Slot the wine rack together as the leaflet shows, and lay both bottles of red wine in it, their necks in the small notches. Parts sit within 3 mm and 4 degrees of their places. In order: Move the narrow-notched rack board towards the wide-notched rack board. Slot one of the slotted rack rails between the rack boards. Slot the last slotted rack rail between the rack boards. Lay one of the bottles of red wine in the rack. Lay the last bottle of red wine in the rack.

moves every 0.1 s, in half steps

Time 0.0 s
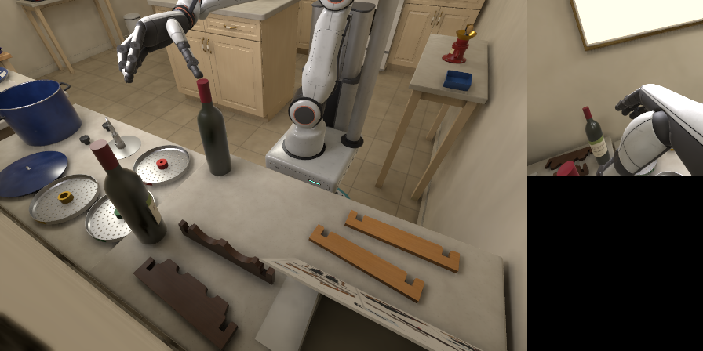C545 R439564414522556420413473458137t521485675i530648677m506649678r482650673l460647646e550529452

hold
hold
Ri501500500m501500500r500485502l500497502
Ri503500500m502500500r501441491l502469509
Rm503500500r502417458l509424494
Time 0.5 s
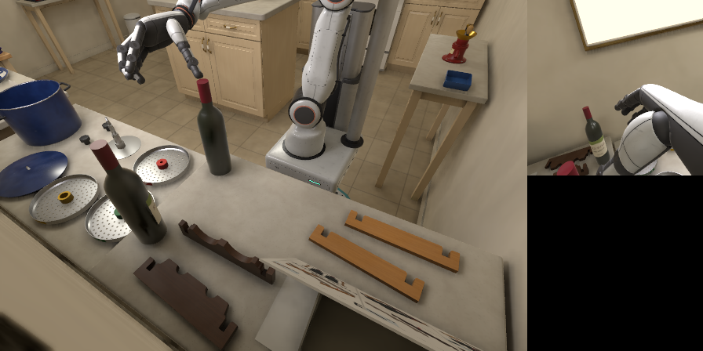C545 R439564414522556420413473458137t521485675i532648677m507649678r483603669l462623654e550529452

Ri502501500r503434425l510416453
Rr501474440l505453435
Rr501495474l502489452
Rr501500497l500500485
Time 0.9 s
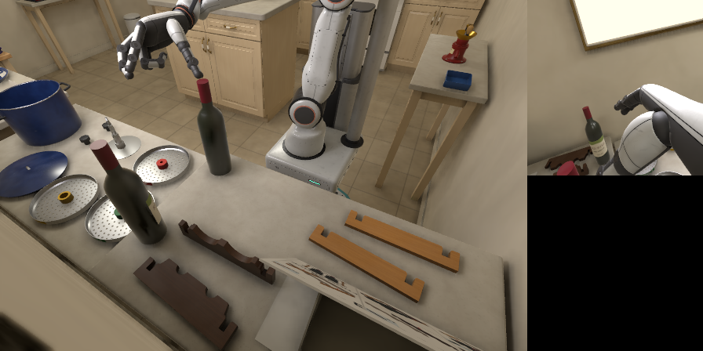C545 R439564414522556420413473458137t521484675i533648677m509649678r485556599l470555589e550529452

Ri501499500r501500495l501500494
R503484498t500506502i501494501m500494500
R509460495t500511501i500490500m500488500
R523450484505498496500t500511501i500494499m500488500
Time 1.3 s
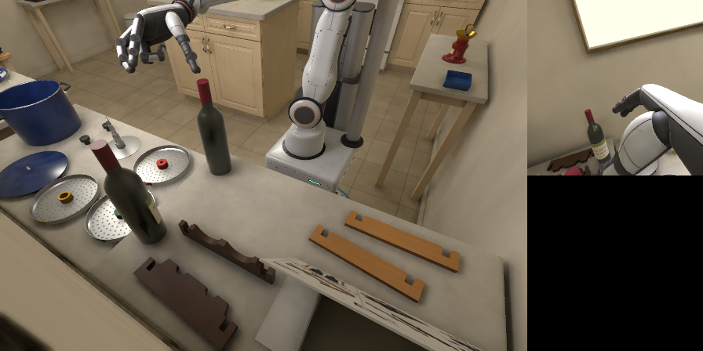C545 R441559413522556420413473458123t522493677i533636680m509640678r486557595l470555585e552529451

R540456466511496491500t500511500i500496498m500488500r500500499
R545474454519492488500t500511500i500493499m500488500
R542496449523488484500t500511500i500489500m500488500
R535512444528488483500t500511500i500489500m500495500
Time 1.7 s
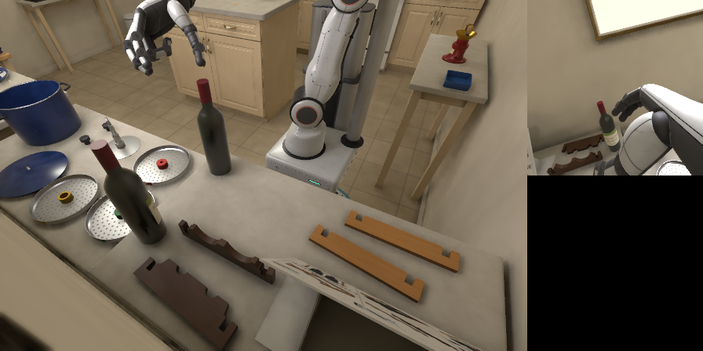C545 R450556404533564431415490449097t522507677i533626678m509625678r486557594l470555585e557530452

R531522440532488485500t500504500i500496500m500495500
R531528432534488488500t500503500i500496500m500496500
R527534428534490491500i500499500m500498500
R525538422533490497500t500512500i500494500m500495499r500500497l500501497
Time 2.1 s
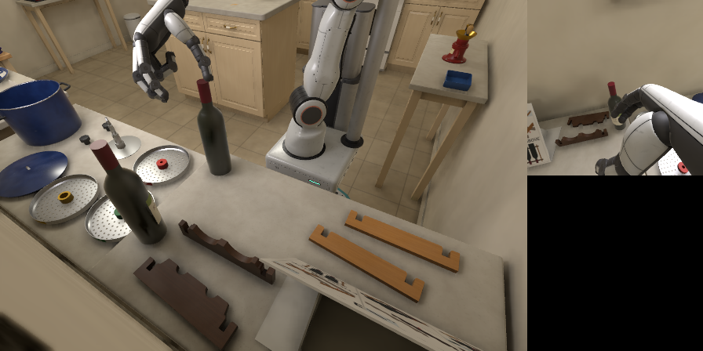C545 R458563390545576453419512442088t522512677i533621678m509621678r486557594l470555585e556530457

R524542417534488501500t500501500i500499500m500499500r500500499l500501500
R522546409533488507500t500508500i500495500m500495500r500500498l500500499
R520550403531488511500t500495500i500501500m500502501r500500501l500499501
R517554402528488516500m500502500
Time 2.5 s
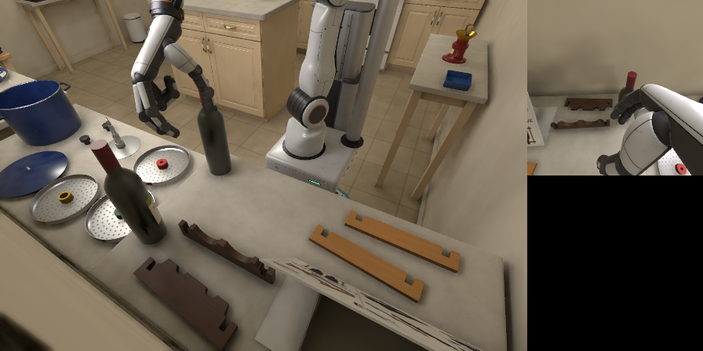C545 R462574371544587479424523439081t522516677i533618678m509619678r486557593l469555584e548528460

R515556402523488520500
R510554403517488522500i500501500r500500501
R509556401513486523500
R506558401510486523500
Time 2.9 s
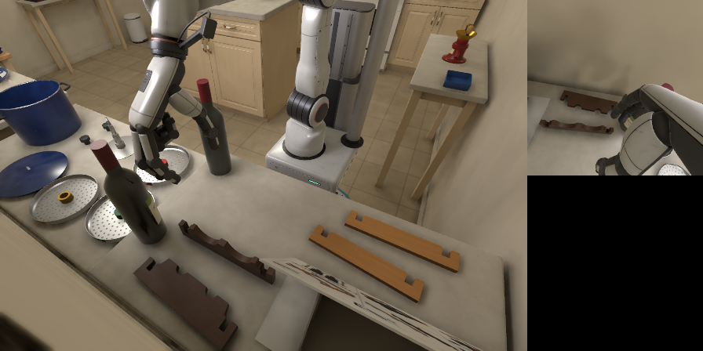C545 R464587351531595496428521434086t522513677i533620678m509620678r486557594l469555584e538528455

R503560404507486525500
R500560406501484524500
R497558408499482524500
R495560412497484522500
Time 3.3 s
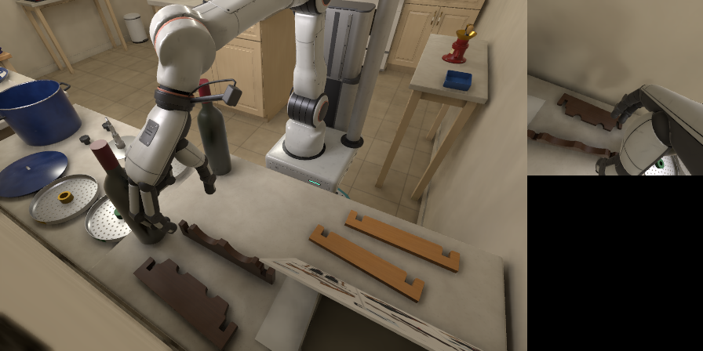C545 R462600331514599503434512426086t522513677i533620678m509620678r486557594l469555584e531529444

R492564412495484522500
R487566416492482519500
R485570420491482517500
R484574428491488512500
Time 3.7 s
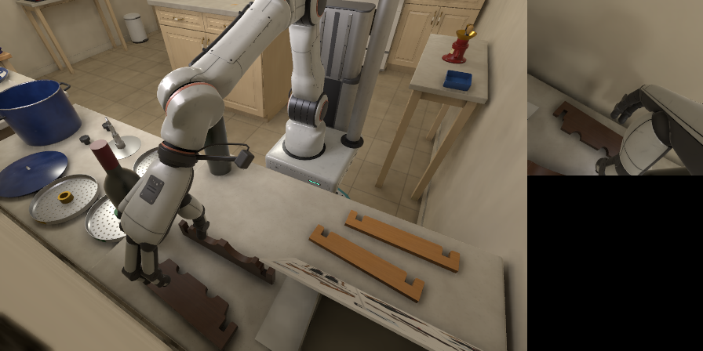C545 R459615312500600501443501418086t522513677i533620678m509620678r486557594l469555584e525532432

R483576437
R485570456
R490556477496500501500
R493532495
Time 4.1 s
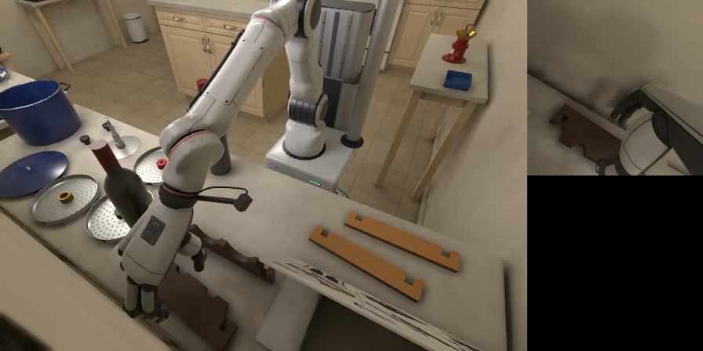C545 R458627304499600498444498417085t522513677i533620678m508617678r486557594l469555584e521536423

hold
Rm501505500
hold
R496504501m501506500
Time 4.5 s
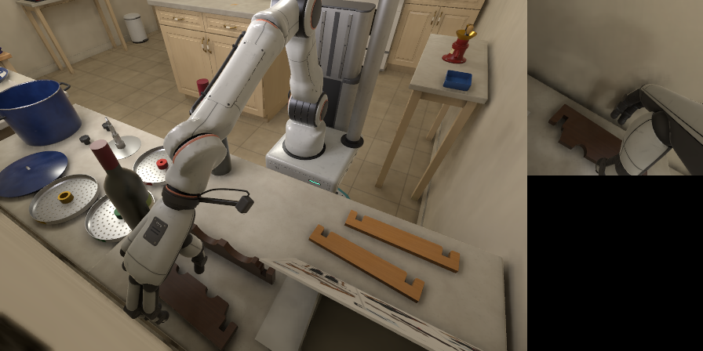C545 R457628303498600497444496418085t522513677i533620678m509617678r486557594l469555584e521536423

R494514502m501506500
R492532506508498497500m501507500
R492546509509498495500m500507499
R493550508
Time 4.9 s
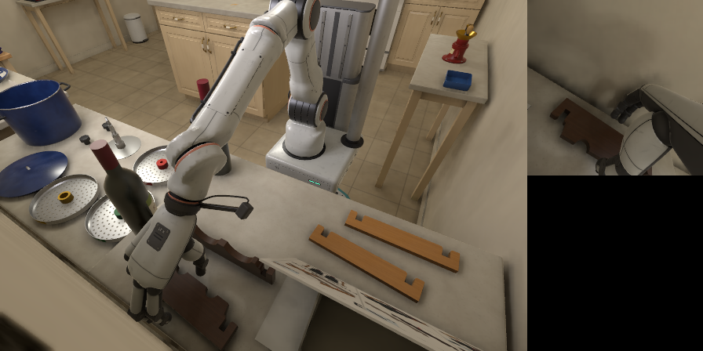C545 R457634304498600498444497417087t522513677i533620678m509621678r486557594l469555584e520536422

R495546507
R494544505
R494532502
Rt500501500m500503500
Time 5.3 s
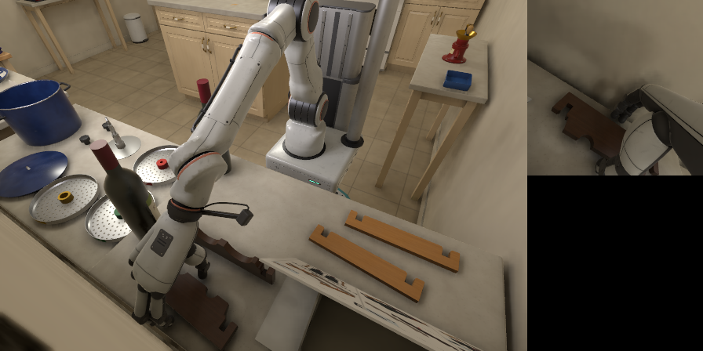C545 R457639305499600498444497417087t522512677i533620678m509621678r486557594l469555584e519537420

hold
R495524504505500496500
Rt499501500m500503500
hold
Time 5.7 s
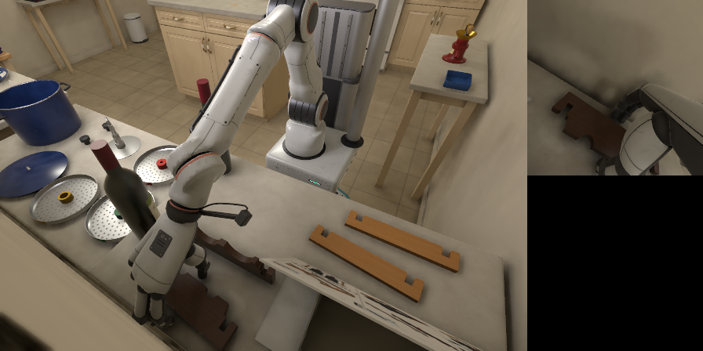C545 R457639305500600499444499417087t521512676i533620678m509621678r486557594l469555584e519537420

R495518504t499501500
R495512504t499502500m499502500
R495508504t500507500i500494500m500494500
Rt500512500i500489500m500488500
Rt500512500i500488500m500488500
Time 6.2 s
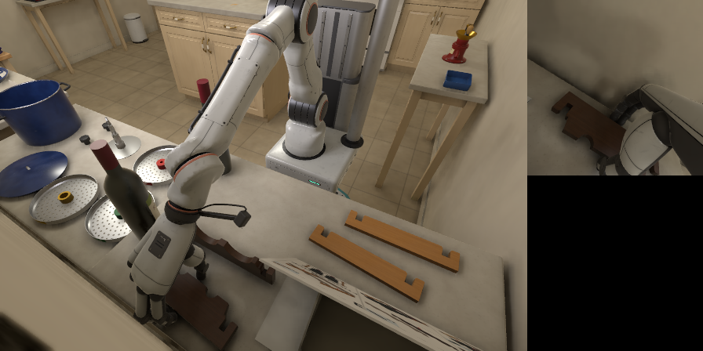C545 R457639305500600500444500417073t521518677i533611678m509612678r486557594l469555584e519538420

Rt500512500i500488500m500488500
Rt500502500i500500499m500500499
Rt500508499i500499499m500499499r500501497l501501498
Rt501514498i499496499m500497498r500500496l501501496
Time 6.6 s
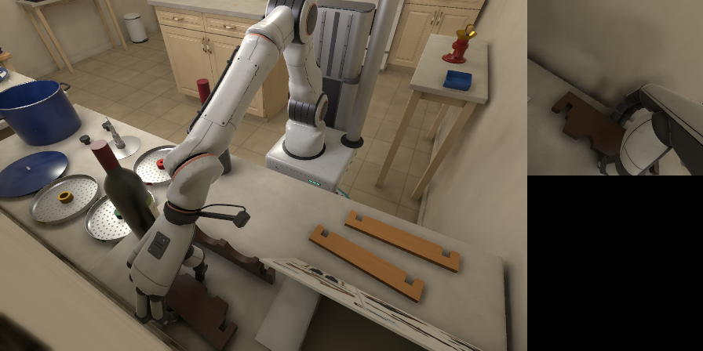C545 R457639305501600501444501417069t521519676i534609678m509610678r486557592l470556583e518538420

Rt501514499i499494500m500494499r500500496
Rt501516499i499491500m500492499r500500496l501501496
Ri500491499r500500496l501501497
Ri500491499m499492499r500501496l501501497
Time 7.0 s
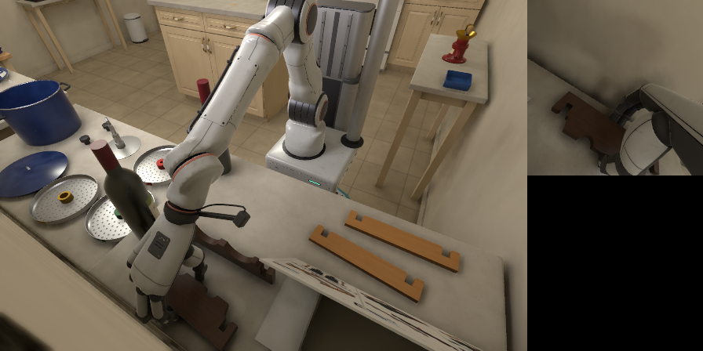C545 R457639305501600500444501417067t521520677i534608678m509608678r486557587l470557578e518538420

Rt501517498r500501496l500501497
hold
R499492506r499501496l500501497
R499468506
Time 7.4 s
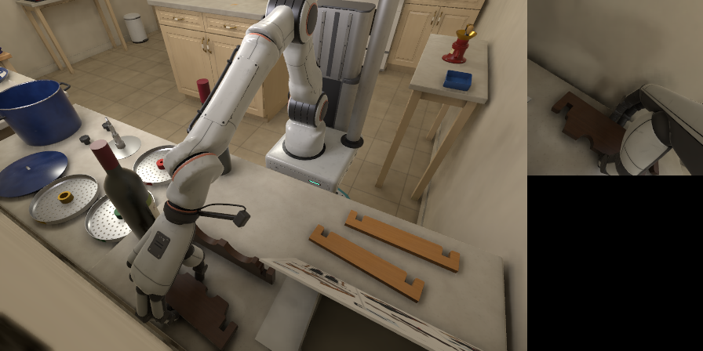C545 R457639305501600501444501417067t521520677i534608678m509608678r486558583l470558575e519538420

R501436512r499501497l500501498
R508412519
R516402530500498500500r500502498l500501499
R525400539502498499500
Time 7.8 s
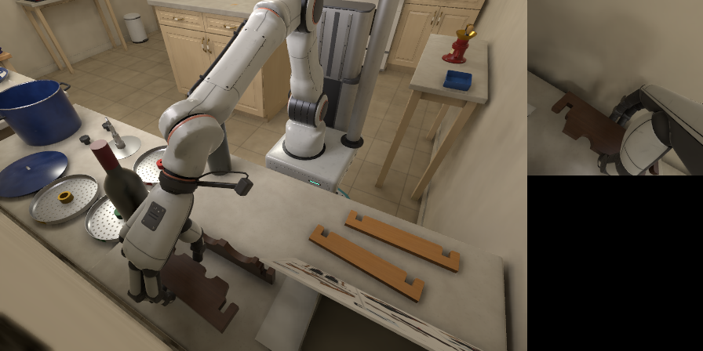C545 R459620309500600500445500417067t521520677i534608678m509608678r486560580l469560573e523534427

R533402548503498498500
R538408554
R543416558502496499500
R549420559503496498500
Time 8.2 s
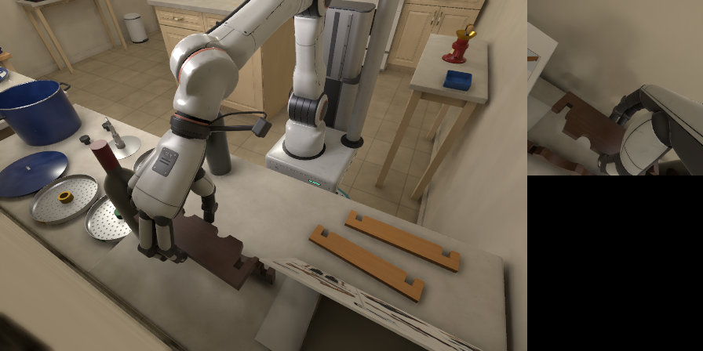C545 R468600320500600500446500416067t521520677i534608678m509608678r486560579l469560572e530530440

R557426560503496498500
R563432560503496498500
R573442557
R584452551504496499500
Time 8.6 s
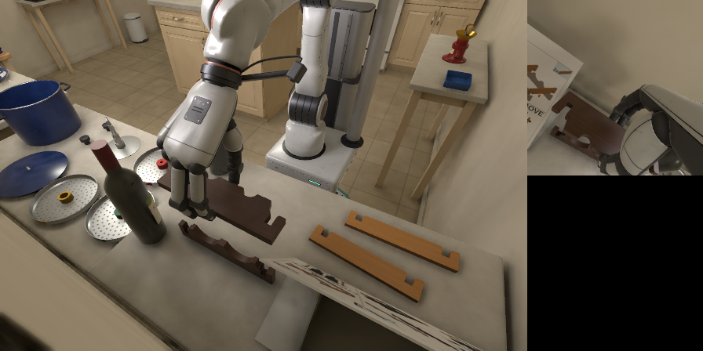C545 R482587332501600501448501415067t521520677i534608678m509608678r486560579l469560572e538528455

R595476537
R600502518502498499500
R599530496499498498500
R592548478
